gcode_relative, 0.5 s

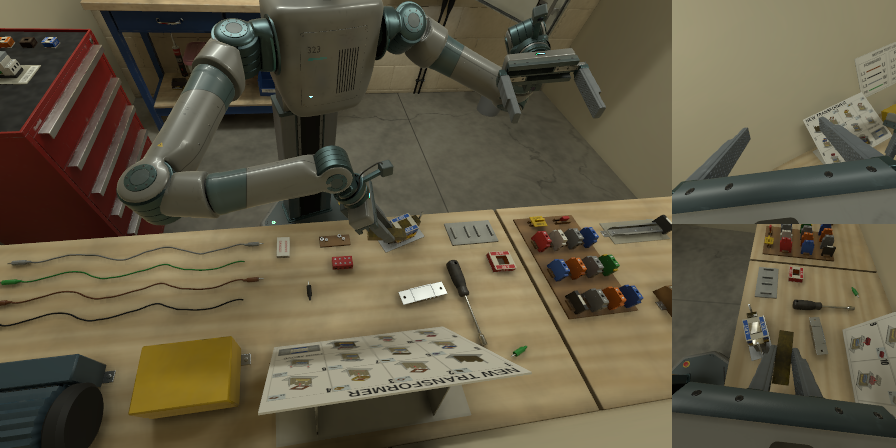R 570 -21 143, 19 54 -82, 94 -34 0, 27. L 595 258 445, 88 -46 -7, -46 -86 -22, 128. Base. Camera 900 -340 775, -51 27 -82, 38 92 6

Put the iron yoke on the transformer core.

T1 G91 G1 X-34.8 Y61.3 Z-18.2 A-0.1 B-0.1 C15.9 S14.6
T2 G91 G1 X0.1 Y1.3 Z-0.3
